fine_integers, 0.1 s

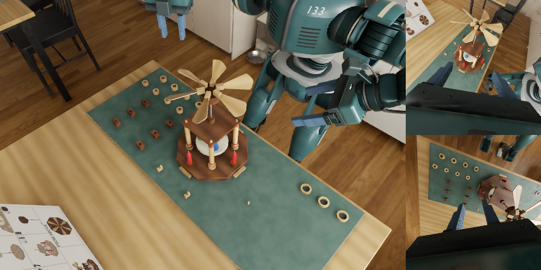R 449 -162 363, 0 -1 -100, -52 85 0, 40. L 403 232 337, 24 -75 -62, -95 -31 1, 90. Base. Camera 864 421 833, -39 -46 -79, -72 69 -5
44860,-16230,36253,8515,-30195,71,4001,40329,23221,33710,19759,-14186,9495,9027,0,0,0

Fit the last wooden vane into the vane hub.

done
